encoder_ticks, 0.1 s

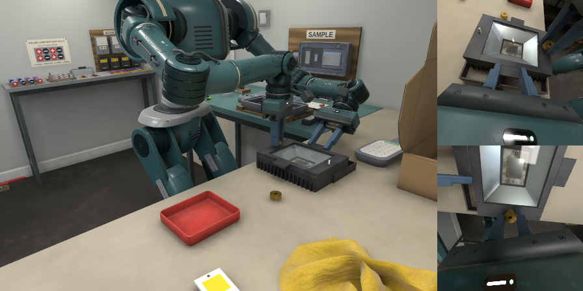R joints 70 27 -86 111 -109 92 77, 375 -61 67, 1 -1 -100, 10 -100 1, 25. L joints 42 20 -45 75 -87 77 -74, 475 2 51, -19 -80 -58, -97 23 0, 39. Torso joints 395. Base. Camera 727 -794 375, -56 74 -37, 80 59 -3
2847,2360,1068,3313,810,3091,2927,25,2523,2279,1532,2901,1058,2919,1211,39,395,0,0,2048

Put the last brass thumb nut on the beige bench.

2846,2360,1068,3313,809,3092,2939,0,2522,2279,1533,2900,1060,2918,1210,0,395,0,0,2048
